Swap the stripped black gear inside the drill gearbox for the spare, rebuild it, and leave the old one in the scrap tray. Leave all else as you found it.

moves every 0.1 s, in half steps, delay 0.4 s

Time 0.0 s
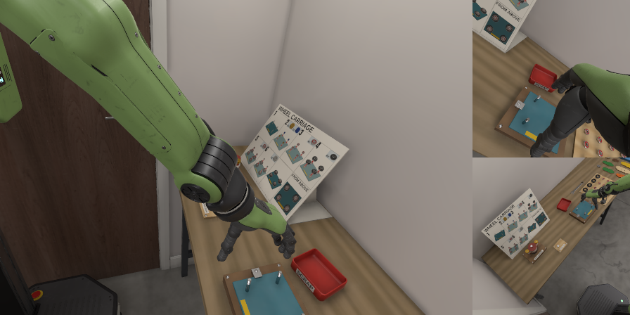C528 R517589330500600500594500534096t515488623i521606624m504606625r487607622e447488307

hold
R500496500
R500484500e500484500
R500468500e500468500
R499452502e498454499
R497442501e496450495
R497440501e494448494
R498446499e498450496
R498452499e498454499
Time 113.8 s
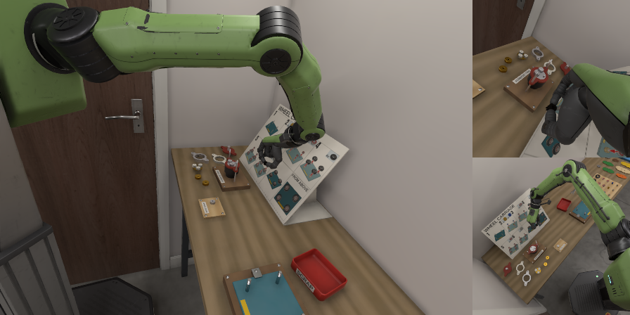C528 R535598424490600502449493586003t518533606i519559608m507544562r490543556e515505369

R535504402499510502500
R534506404498514499500
R532512403495520497500
R533518406494526494500
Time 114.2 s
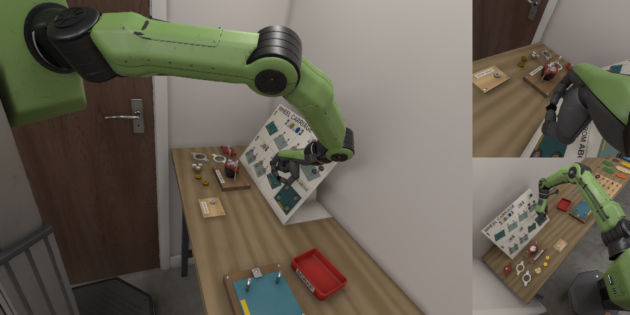C528 R543599404484599505447487584003t518533606i519559608m507544562r490543556e515512361

R532526407493530491500
R532530412493532489500
R530534415491534488500
R527534420491534488500
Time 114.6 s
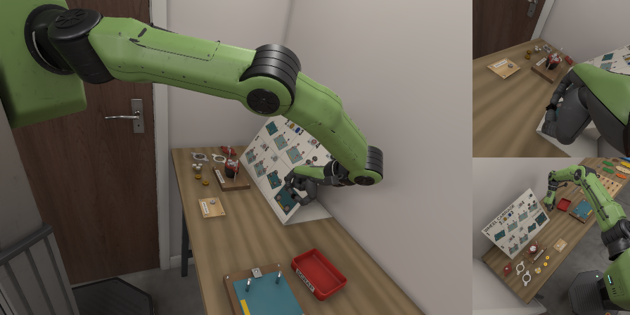C528 R551600384484598506455487589003t518533606i519559608m507544562r490543556e513518353

R523534426493532489500
R519530432493530489500
R514524445493524491500
R508516463497516493500
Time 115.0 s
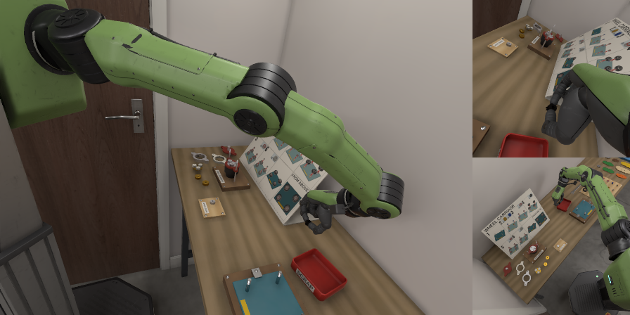C528 R557606365491600504476494597003t518533606i519559608m507544562r490543556e510524344

R502508480498508496500
R501502494
hold
hold
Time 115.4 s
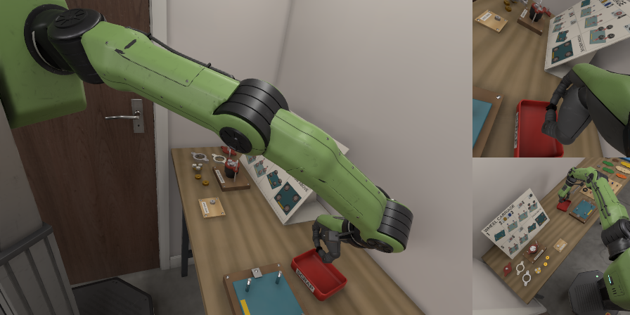C528 R562612351498600501496499600003t518533606i519559608m507544562r490543556e506529337

R497500501
hold
hold
hold
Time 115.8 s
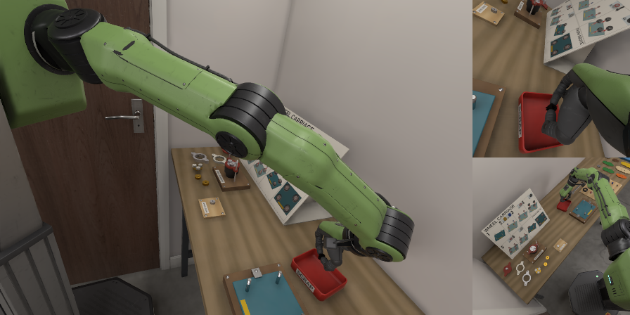C528 R562613349500600500500500600003t518533606i519559608m507544562r490543556e506530336

R499504502
R499516502e498514499
R499534502e498532499
R500548500e498546499
R501556498e499550497
R501554498e499550497
R500548500e498548499
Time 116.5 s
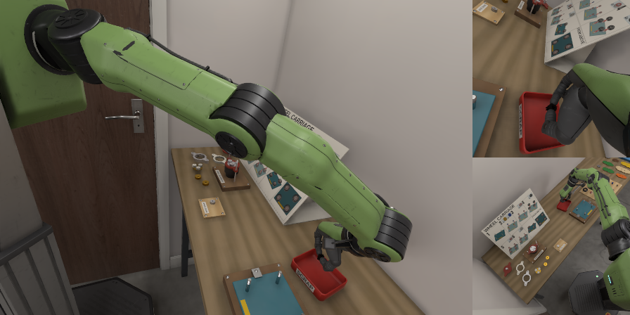C528 R562615349500600500500500600003t518533606i519559608m507544562r490543556e506530336

R502538501e501546503
R502522501e501532503
hold
hold
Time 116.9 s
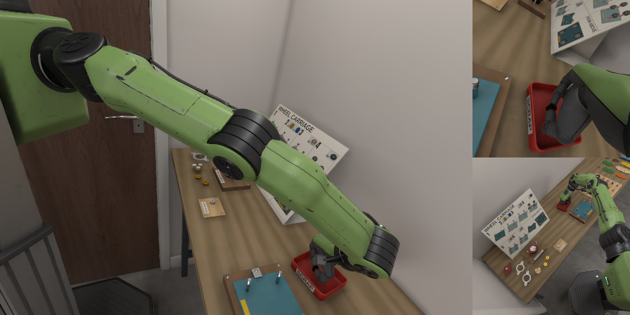C528 R562626349500600499500501600003t518533606i519559608m507544562r490543556e505540336

hold
hold
Rt500504498i501493496m500501500
Rt500502499i500497498
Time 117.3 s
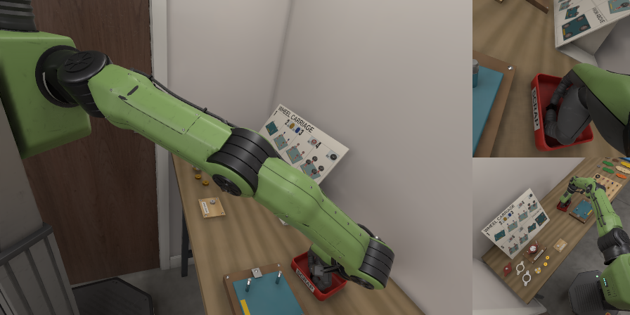C528 R562631349500600500500500600003t518533606i519559608m507544562r490543556e506547336

Rt500499500i500501500m500499500
Rt500498500i500502500m500499500
Rt500497500i500503500
Rt500496500i500503500
